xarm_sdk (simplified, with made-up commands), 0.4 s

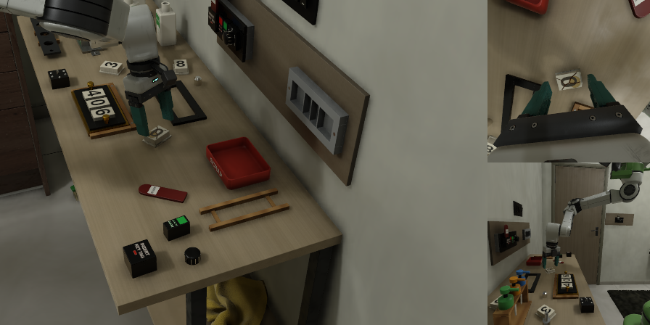R 782 247 867, 13 -11 -99, -67 -74 0, 70. Base. Camera 835 -818 1590, 11 78 -62, 99 -10 5
arm.set_servo_cartesian([782.2, 246.6, 866.7, -179.8, -9.7, -41.9])
arm.set_gripper_position(633)
base.move(0.0, 0.0, 0.0)

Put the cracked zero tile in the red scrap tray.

arm.set_servo_cartesian([781.8, 247.2, 846.8, -180.0, -10.2, -41.4])
base.move(0.0, 0.2, 0.0)
